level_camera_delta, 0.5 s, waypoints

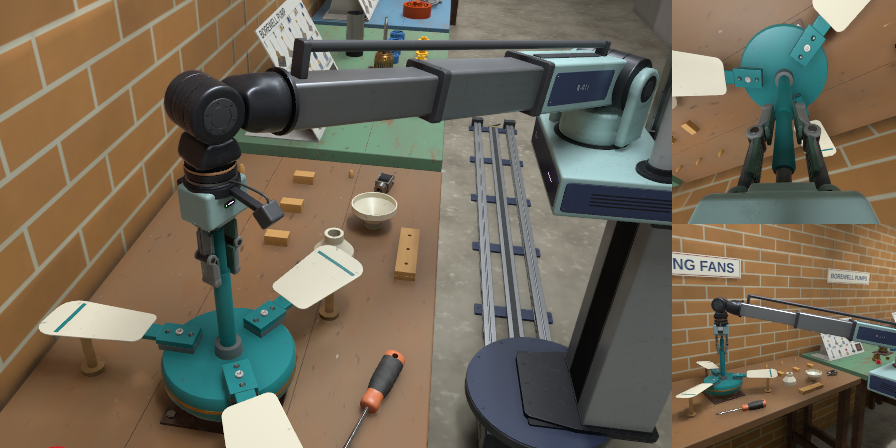R -144 497 658, 0 100 0, -56 0 -83, 24. Base. Camera 1601, 1 54 84, 100 -2 0

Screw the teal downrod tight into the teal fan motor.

R499500500500610500476 B500500500
